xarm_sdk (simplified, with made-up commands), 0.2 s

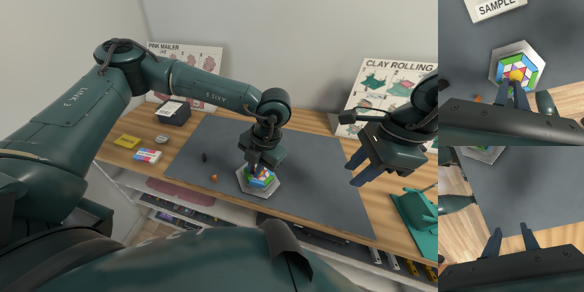R 408 -218 120, 0 0 -100, 100 0 0, 40. L 380 11 61, 1 1 -100, -48 -88 -1, 13. Base. Camera 106 27 418, 67 23 -70, 33 -95 0
right.set_servo_cartesian([408.2, -217.9, 120.2, -179.9, 0.2, 89.8])
right.set_gripper_position(306)
left.set_servo_cartesian([380.3, 11.2, 61.5, -179.5, -0.2, -28.9])
left.set_gripper_position(97)
base.move(0.0, 0.0, 0.0)

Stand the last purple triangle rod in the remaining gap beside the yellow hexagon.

left.set_gripper_position(174)
